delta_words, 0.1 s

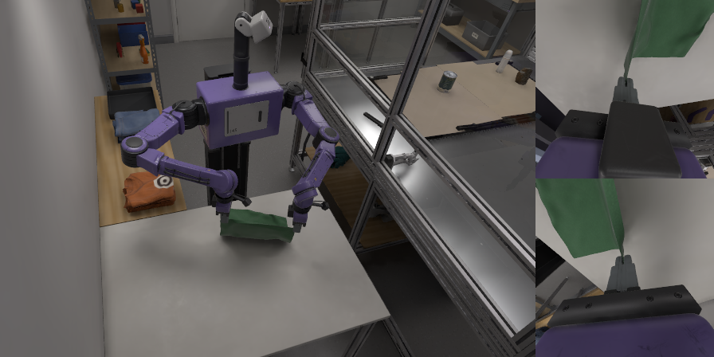R -80 1170 949, 0 100 0, -10 0 -100, 2. L 201 1169 918, 0 100 0, 11 0 99, 2. Base. Camera 1329, 5 70 71, 100 -7 0

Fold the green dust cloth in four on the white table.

R up 9 away 9 tipaway 0 close 2 L right 2 up 12 away 9 tipaway 0 close 2 B500500500
